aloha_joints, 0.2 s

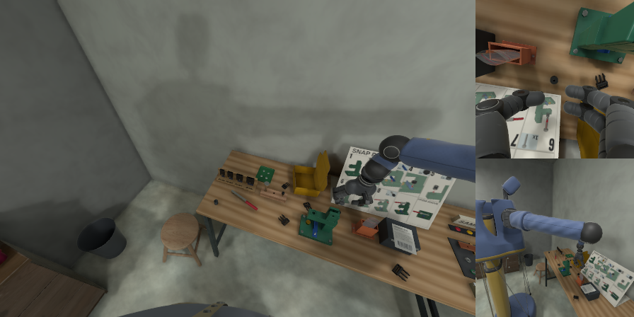R joints 87 58 -109 107 -67 -12 50, 698 -403 124, 8 -1 -100, 4 100 -1, 32, tips 0 -28 159, 15 26 161, -15 26 160. Torso joints 862. Base. Camera 137 8 881, 70 15 -70, 20 -98 -1
[1.521, 1.007, -1.911, 1.862, -1.163, -0.206, 0.871, 0.21, 0.000, -0.028, 0.159, 0.015, 0.026, 0.161, -0.015, 0.026, 0.160, 0.862, 0.000, 0.000, 0.000]

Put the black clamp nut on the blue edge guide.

[1.473, 0.971, -1.937, 1.786, -1.109, -0.206, 0.831, 0.21, 0.000, -0.028, 0.159, 0.015, 0.026, 0.161, -0.015, 0.026, 0.160, 0.863, 0.000, 0.000, 0.000]
